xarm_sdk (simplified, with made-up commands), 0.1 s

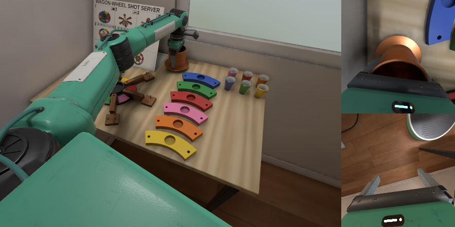R 337 -470 968, 0 0 -100, 0 100 0, 110. L 797 419 837, 0 0 -100, -98 -18 0, 92. Base. Head 32 50. Camera 120 39 1316, 54 33 -77, 52 -85 0
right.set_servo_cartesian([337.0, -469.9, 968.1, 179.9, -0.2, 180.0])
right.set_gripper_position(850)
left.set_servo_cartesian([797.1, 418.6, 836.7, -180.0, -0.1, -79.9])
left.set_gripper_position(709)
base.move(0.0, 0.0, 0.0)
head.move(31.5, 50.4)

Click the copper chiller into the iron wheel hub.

right.set_servo_cartesian([337.2, -469.8, 968.2, 179.9, -0.1, 180.0])
left.set_servo_cartesian([788.8, 416.5, 864.7, -179.9, -0.2, -79.8])
left.set_gripper_position(632)
